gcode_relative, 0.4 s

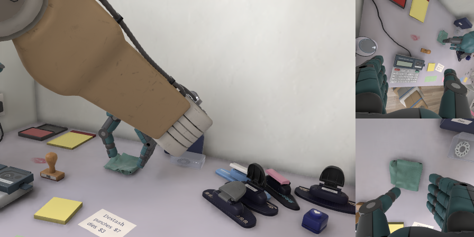R 487 -522 68, -1 -3 -100, -59 -81 2, 75, tips 0 -53 180, 43 48 184, 14 48 184, -14 48 184, -43 48 184. L 598 -119 270, -15 -40 -90, -40 -81 42, 156, tips 0 97 180, 43 -93 183, 14 -93 183, -14 -93 183, -43 -93 183. Camera -293 -282 426, 86 -43 -29, -43 -90 7

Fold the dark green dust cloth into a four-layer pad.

T1 G91 G1 X26.4 Y11.1 Z6.1 A-1.9 B0.5 C27.0 S42.6
T1 M100 (thumb) 0.0 11.6 0.1
T1 M100 (index) 0.0 -10.0 0.1
T1 M100 (middle) 0.0 -10.0 0.1
T1 M100 (ring) 0.0 -10.0 0.1
T1 M100 (little) 0.0 -10.0 0.1
T2 G91 G1 X0.0 Y-0.1 Z0.0
